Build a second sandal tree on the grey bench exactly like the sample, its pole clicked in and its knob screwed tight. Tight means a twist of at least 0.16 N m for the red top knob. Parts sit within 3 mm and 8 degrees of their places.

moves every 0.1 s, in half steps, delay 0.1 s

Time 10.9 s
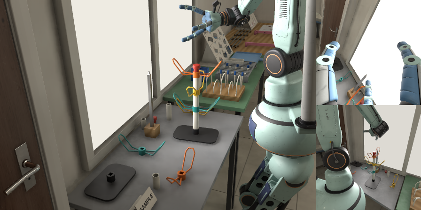C525 R529569590405507469469501595142t500418647i571541647m429541647e615507551

hold
hold
hold
R492506495499502491500t500502500i498499500m502499500
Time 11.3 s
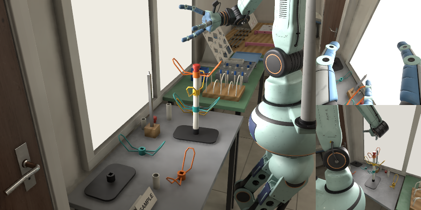C525 R528569590405507469469501595142t500418647i571541647m429541647e616507551

R482514490500502481500t500512500i490494500m510494500
R478518488501502478500i490494500m510494500
R488512491500502486500t500510499i491495499m509495499
R496504498501502494500t500507499i491495499m509495499
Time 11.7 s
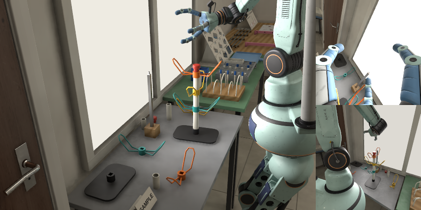C525 R525572588406518470471505596125t500429647i561535647m439535647e618507548

Rt500505500i490495500m510495500
R500498500t500505500i489494500m511494500
Rt500506500i489494500m511494500
Rt500508500i490494500m510494500
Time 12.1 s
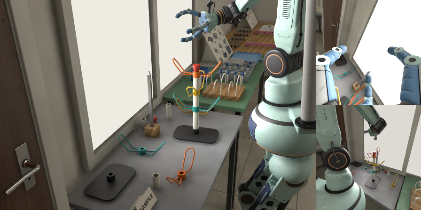C525 R525572588406519471472505596102t500437646i549529647m451529647e619507547

Rt500508500i490494500m510494500
Rt500509500i490494500m510494500
Rt500509500i490494500m510494500
Rt500509500i490494500m510494500
